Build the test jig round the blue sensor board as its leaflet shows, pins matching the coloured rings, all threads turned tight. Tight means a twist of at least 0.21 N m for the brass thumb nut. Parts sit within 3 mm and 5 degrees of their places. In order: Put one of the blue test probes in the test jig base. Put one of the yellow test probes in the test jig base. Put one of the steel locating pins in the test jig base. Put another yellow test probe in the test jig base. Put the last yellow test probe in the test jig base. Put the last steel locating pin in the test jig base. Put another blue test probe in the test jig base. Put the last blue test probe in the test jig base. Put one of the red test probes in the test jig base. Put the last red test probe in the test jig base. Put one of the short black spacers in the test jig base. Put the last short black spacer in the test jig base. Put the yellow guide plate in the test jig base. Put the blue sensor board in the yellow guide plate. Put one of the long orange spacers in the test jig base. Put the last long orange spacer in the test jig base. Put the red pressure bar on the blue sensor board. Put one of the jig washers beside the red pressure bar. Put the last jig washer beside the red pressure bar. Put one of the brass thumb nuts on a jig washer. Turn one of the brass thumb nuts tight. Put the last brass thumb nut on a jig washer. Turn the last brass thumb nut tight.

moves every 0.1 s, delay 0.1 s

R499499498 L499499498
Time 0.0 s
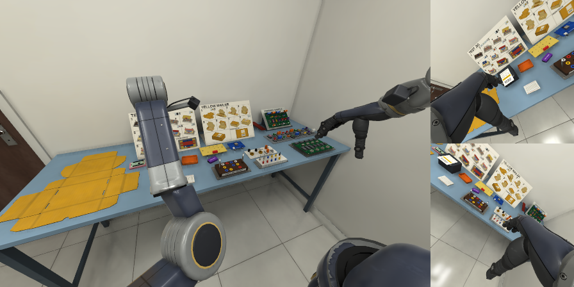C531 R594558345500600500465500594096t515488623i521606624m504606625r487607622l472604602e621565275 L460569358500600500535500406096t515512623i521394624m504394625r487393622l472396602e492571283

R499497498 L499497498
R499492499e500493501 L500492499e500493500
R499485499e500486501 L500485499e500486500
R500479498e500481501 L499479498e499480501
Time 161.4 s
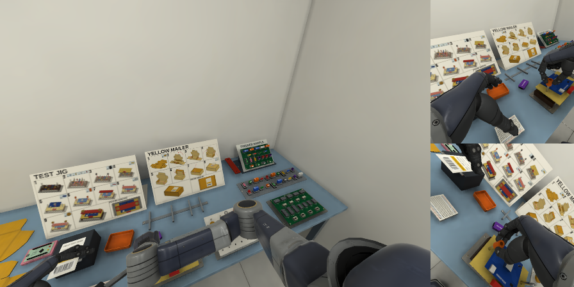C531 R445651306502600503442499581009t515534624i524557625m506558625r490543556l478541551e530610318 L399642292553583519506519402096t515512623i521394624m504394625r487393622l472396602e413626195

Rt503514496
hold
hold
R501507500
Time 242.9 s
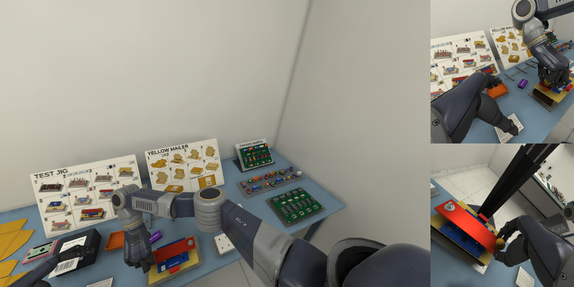C531 R445653308500600500547499412024t515527624i524566626m506566625r490540566l479539559e500589312 L399642292553583519506519402096t515512623i521394624m504394625r487393622l472396602e414626195

Rt500499500i500499499m500495500
Rt500501500i500497499m501500500
Rt500507498i499493498m500498498
Rt501514496i499491498m500495497r500500497l500500497
Rt501515496i499490498m500494498
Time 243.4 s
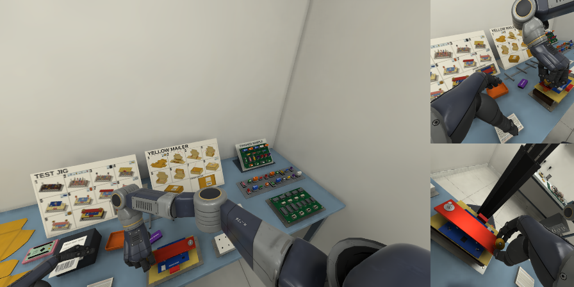C531 R444653308500600500547500412021t515528625i524565626m506564625r490540566l479539559e500589313 L399642292553583519506519402096t515512623i521394624m504394625r487393622l472396602e414626195

R502499500500501500500m500494498r500500497
R502500500500518500500r500500497l501501498e517503512
R502500500500540500500t502514496i498490497l501501498
R503500500500551501500t503516496i498490497m500493498r500500497l501501498
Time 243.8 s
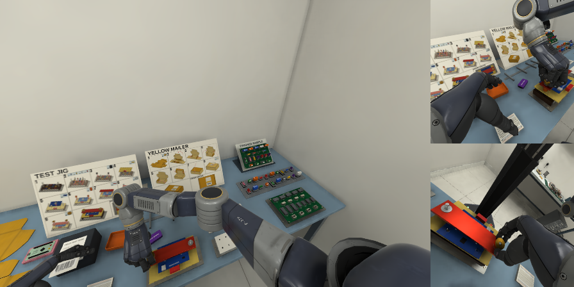C531 R445653308500600500537500407019t514530624i525564626m506563625r490540562l479540556e504590315 L399642292553583519506519402096t515512623i521394624m504394625r487393622l472396602e414626195

R503500500500554501500r500500497l500500498e559525519
R502500499500555500500t504516495l500500498
R502500499500555500500m499493497r500501497l500500498e554522505
R502500499500554500500
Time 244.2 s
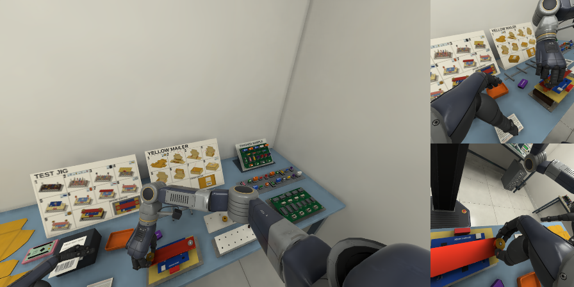C531 R445653308500600500459500409018t513530624i525564626m507563625r490540559l479540553e527600323 L399642292553583519506519402096t515512623i521394624m504394625r487393622l472396602e414626195

R502500499500553500500t505516496l500501498e540522493
R502500499500550501500e530524487
R502500498500547501500t506516495r500501499
R501500498500546500500
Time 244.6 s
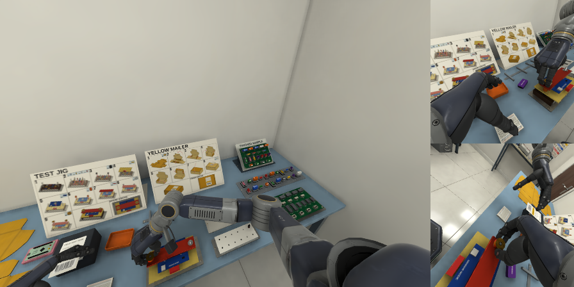C531 R445653308501600500406501465018t514530624i525564626m506562625r490541557l478541551e545609321 L399642292553583519506519402096t515512623i521394624m504394625r487393622l472396602e413626195

R501499498500546500500
R501499498501548501500i497489496r499502499
R500499498501551500500
R500499498500553500500e465514481
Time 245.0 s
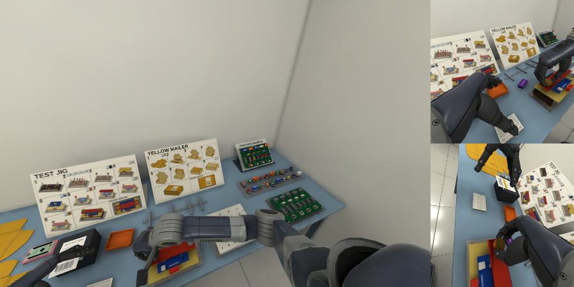C531 R445653308500600500406500535018t515529624i525564626m506562625r490542556l478541551e545618313 L399642292553583519506519402096t515512623i521394624m504394625r487393622l472396602e413626195

R500499498501554500500
R500499499501555500500e452501484
R500499499501555500500
R500498499501551500500i499491497m500495498
